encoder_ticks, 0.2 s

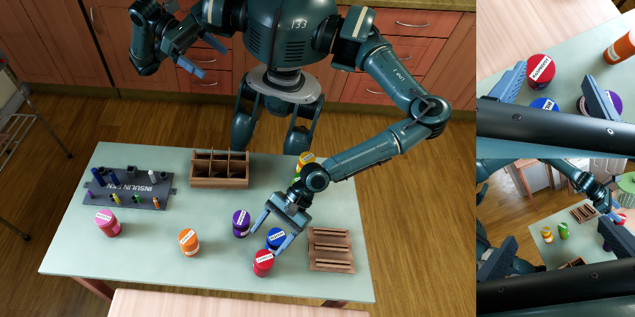R joints 49 39 -11 125 -69 83 -17, 349 -95 433, 3 92 -40, 100 -1 4, 110. L joints 88 47 -110 94 -131 31 54, 616 191 141, 67 -27 -69, -35 -94 2, 75. Torso joints 434. Base. Camera 934 245 909, -55 -24 -80, -42 91 1
2608,2496,1923,3471,1267,2992,1851,110,3050,2581,797,3120,559,2406,2664,75,434,0,0,2048

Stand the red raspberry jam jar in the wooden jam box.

2607,2496,1924,3472,1267,2992,1851,110,3047,2584,776,3067,593,2317,2580,75,434,0,0,2048
